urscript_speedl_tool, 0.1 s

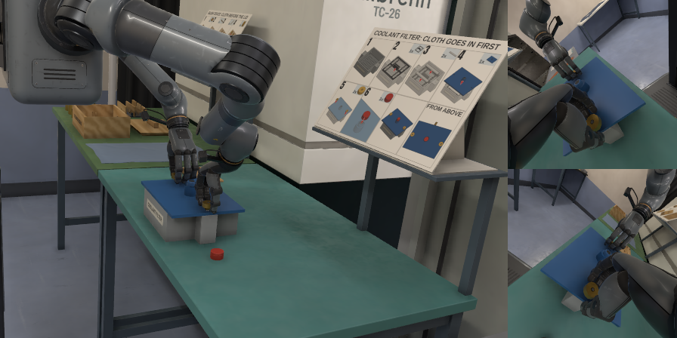R -66 463 1262, 1 100 0, -47 1 88, 39, tips 16 19 123, 26 74 124, 6 74 125, -15 74 121. L -174 464 1472, 0 100 1, -47 -1 88, 38, tips 17 -19 123, 26 -74 124, 6 -74 125, -15 -74 121. Base. Camera 1366, 3 28 96, 99 -10 0

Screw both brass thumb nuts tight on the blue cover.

speedl(in_tool([0.001, -0.004, -0.002, 0.07, 0.01, -0.86]), a=5) # right
rq_move(152) # right
set_thumb([0.000, 0.000, 0.000]) # right
set_index([0.000, 0.000, 0.000]) # right
set_middle([0.000, 0.000, 0.000]) # right
set_ring([0.000, 0.000, 0.000]) # right
speedl(in_tool([-0.006, 0.005, -0.001, 0.03, -0.04, -0.90]), a=5) # left
rq_move(152) # left
set_thumb([0.000, 0.000, 0.000]) # left
set_index([0.000, 0.000, 0.000]) # left
set_middle([0.000, 0.000, 0.000]) # left
set_ring([0.000, 0.000, 0.000]) # left
set_base([0.000, 0.000, 0.00])
